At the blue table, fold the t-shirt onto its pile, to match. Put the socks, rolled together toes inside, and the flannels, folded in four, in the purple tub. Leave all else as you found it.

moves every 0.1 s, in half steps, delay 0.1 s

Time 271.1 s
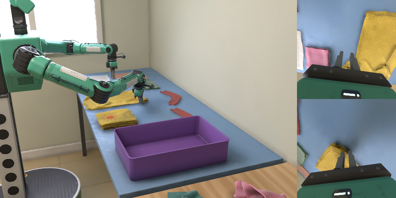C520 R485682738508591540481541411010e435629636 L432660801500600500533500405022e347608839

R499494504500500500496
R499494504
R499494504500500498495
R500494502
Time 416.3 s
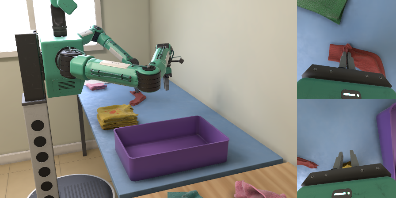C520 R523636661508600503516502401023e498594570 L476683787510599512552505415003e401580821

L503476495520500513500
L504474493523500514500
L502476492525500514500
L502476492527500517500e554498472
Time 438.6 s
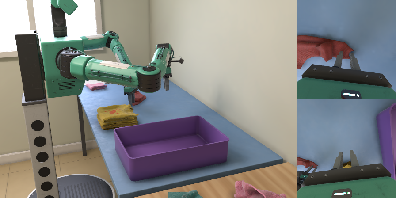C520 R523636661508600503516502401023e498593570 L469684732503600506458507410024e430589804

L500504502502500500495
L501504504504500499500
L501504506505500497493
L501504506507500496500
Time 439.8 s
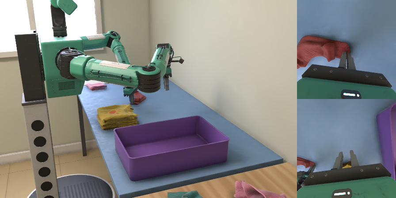C520 R522636661508600503516502401023e498593570 L470685734508598518458519411004e434588801

hold
L501502506
hold
hold
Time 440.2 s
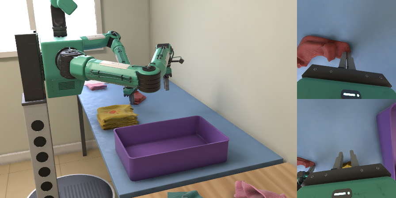C520 R523636661508600503516502401023e498593570 L470685735508598518458520412004e434588801

hold
L499494504493500502500
L501488506486498505500
L501482506482498506500
L501480506480498507500
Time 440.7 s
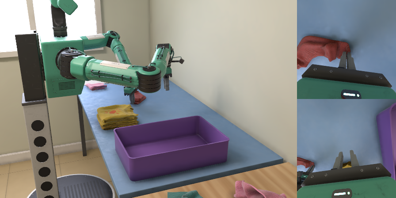C520 R523636661508600503516502401023e498593570 L471683735505599512458513410004e430587805

L502478507477498509500
L502478509475500510500
L502480511472500514500
L501480513472500514500
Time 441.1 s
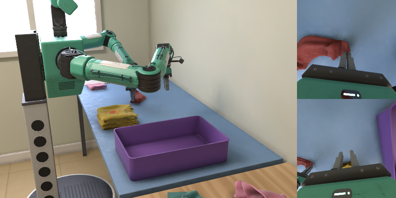C520 R523636661508600503516502401023e498593570 L472679737498600494458494409004e421587811

L503482515470500513500
L505486515468500515500
L506490516468500515500
L506494518468500513500
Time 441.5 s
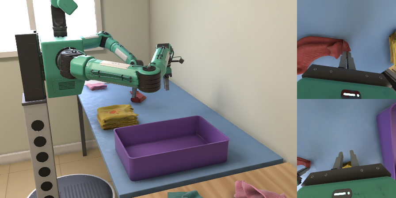C520 R523636661508600503516502401023e498593570 L473676741487595471461468414004e414592815

L506496518468500513500
L506496520470500513500e491526502
L506498518472500512500e499526498
L506500516474500512500e501526496
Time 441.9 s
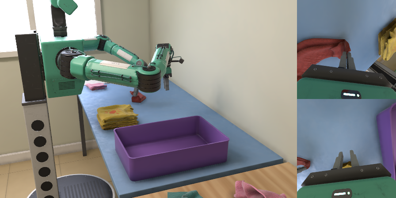C520 R523636661508600503516502401023e498593570 L475675745478584450465446424004e411597817

L506504516477500511500
L506506516477500509500
L505506514482500508500
L502508511486500507500
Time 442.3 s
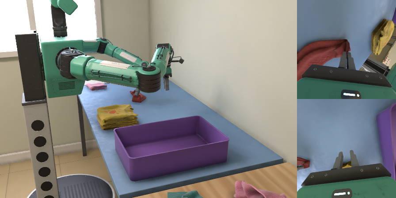C520 R523636661508600503516502401023e498593570 L476676749471572436470430435004e411603816

L501504504491500504500
hold
hold
hold
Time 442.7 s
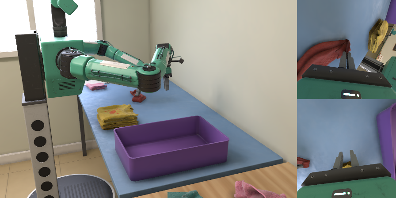C520 R523636661508600503516502401023e498593570 L477677750470567432472426439004e411605815

L500500502498502501500
L501502504493502502513
L500500500495500503500
L497496497500500502526
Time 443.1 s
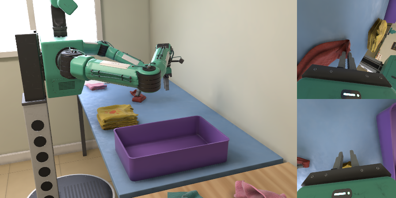C520 R523636661508600503516502401023e498593570 L477678750468565431473424441017e412606814

L497490495
L497486495
L499486498
L500486500
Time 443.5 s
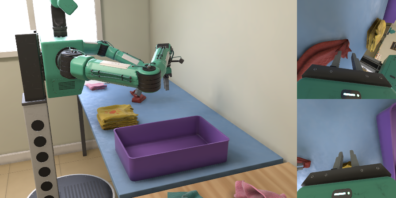C520 R522636661508600503516502401023e498593570 L477676749468565431473424441034e412605815

L502484507
L505480514
L506478520
L507480520
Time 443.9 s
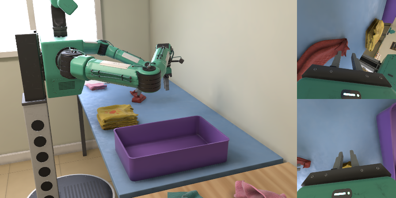C520 R523636661508600503516502401023e498593570 L478672752468565431473424441034e411604815

L505486514
hold
hold
hold
L498494500505500497500
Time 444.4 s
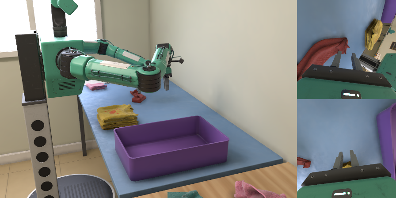C520 R523636661508600503516502401023e498593570 L479670754468565431473424441034e411603815

L498488500512500493500
L499482498516500492500e501470504
L499482496518500492500
L499484496521500491500
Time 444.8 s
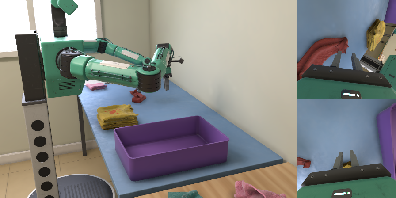C520 R522635661508600503516502401023e498593570 L479668754471572437470431435034e410598817

L499488498523500489500
L499490498524500487500
L499492496526500488500
L498494493528500488500
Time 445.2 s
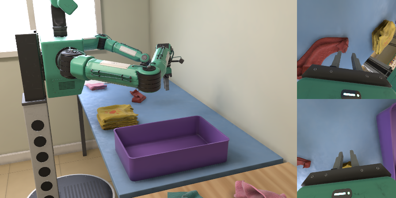C520 R523636661508600503516502401023e498593570 L479666753478584451464446424034e410592818

L496496489528500486500
L495496486530500487500
L493496486530500487497e516466492
L491496486532500485500e521464489
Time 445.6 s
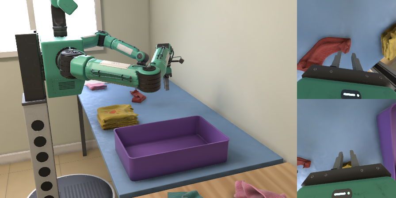C520 R523636661508600503516502401023e498593570 L479665751487595471460468414034e411585817

L492498484532500485500e529468482
L490498481532500485500
L490498483534500486500
L492496484534500486500
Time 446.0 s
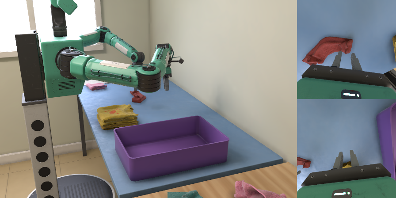C520 R523636661508600503516502401023e498593570 L477665748498600495458494409031e417578813

L492500484532500485500
L492504484532500485500
L491506486532500485500
L493508486532500485500
